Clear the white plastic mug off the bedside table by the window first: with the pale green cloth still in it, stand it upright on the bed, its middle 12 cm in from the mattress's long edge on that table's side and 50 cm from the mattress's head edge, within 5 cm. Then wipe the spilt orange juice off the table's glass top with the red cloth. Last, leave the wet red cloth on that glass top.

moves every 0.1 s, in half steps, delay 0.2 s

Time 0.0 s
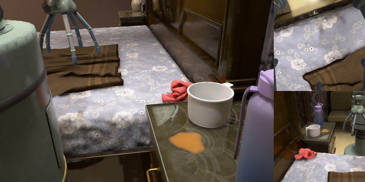C526 R440559454500600500460500591182t500400692i595469692m559581692r441581692l405469692e439439422

hold
R508500498t500506500i494502500m497495500r503495500l506502500
R519502494t500512500i489504500m493491500r507491500l511504500
R540504484500502500500t500511500i489504500m493491500r507491500l511504500
R564506475500504500500t500509500i490503500m494492500r506492500l509503500
R585506465500504500500t500506500i496501500m498497500r502497500l504501500
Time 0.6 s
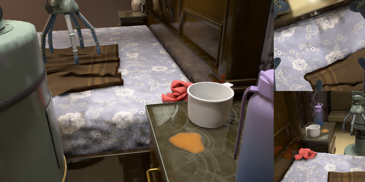C526 R443559454500600500460500592170t500409692i586472692m554574692r446574692l414472692e440439422

R594508461500504500500t500502500i501500500m500501500r500501500l499500500
R599508462500506500500t500505502i484505502m490486502r510486502l516505502
R603510462500506498500t500497500i498501500m499498500r501498500l502501500
R602510460500506498500t500502500i496501500m497496500r503496500l504501500
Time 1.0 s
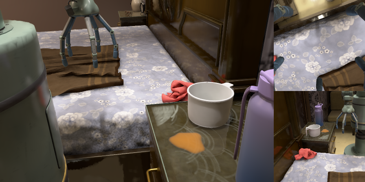C526 R459561447499600500462499593158t500416692i581474692m550569692r450569692l419474692e454438418

R600510460498504498500t500499498i508498498m505506498r495506498l493498498
R600510460498504498500t500501499
R601510462500506498500
R601508462500506498500
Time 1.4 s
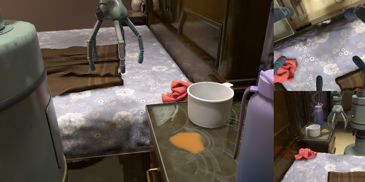C526 R484563438499600500466500594151t500417692i577475692m548566692r452566692l423475692e473440412

R601508462500504498500
R603508462500504498500
R600510460500506498500
R598510461500506498500
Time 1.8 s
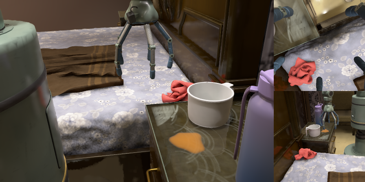C526 R506565430499600500470499595154t500417691i579474691m549567691r451567691l421474691e490443404

R601508462500506498500
R601508462
R601510462500504498500
R595510463499506496500
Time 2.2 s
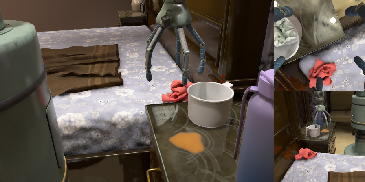C526 R527567421499600500474499597154t500417691i579474691m549567691r451567691l421474691e504447396

R589508466
R568508474500504498500
R546506483
R523500491
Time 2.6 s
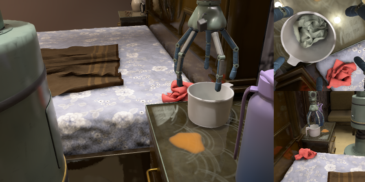C526 R547569413499600500477500597154t500417691i579474691m549567691r451567691l421474691e515454391

hold
hold
hold
R500506500
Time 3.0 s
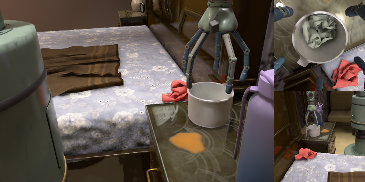C526 R552569412500600500478500598154t500417691i579474691m549567691r451567691l421474691e518457390

R500520500e498522502
R500536500e498538502
R500548502e500546502
R502546500e500546502
